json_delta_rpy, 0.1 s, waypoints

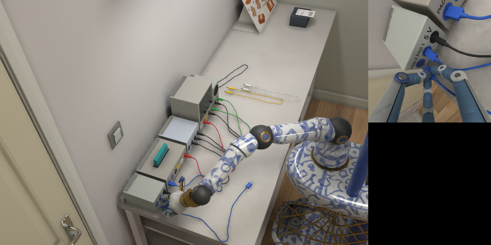R 626 487 876, 68 -2 -73, -73 2 -68, 6, tips 0 -5 142, 14 3 146, -14 2 146. Base. Camera 68 1230 2287, 35 -61 -71, -90 -43 -8

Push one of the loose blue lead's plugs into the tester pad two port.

{"arm": {"position": {"x": 8.7, "y": 0.0, "z": 0.1}, "rotation": {"roll": 0.0, "pitch": -0.7, "yaw": -0.1}, "grip": 0.00, "thumb": {"thumb_x": 0.0, "thumb_y": 1.5, "thumb_z": -0.8}, "index": {"index_x": -14.1, "index_y": -2.9, "index_z": -6.3}, "middle": {"middle_x": 14.9, "middle_y": -2.9, "middle_z": -7.1}}, "base": {"forward": 0.1, "left": 0.0, "turn_left": 0.0}}
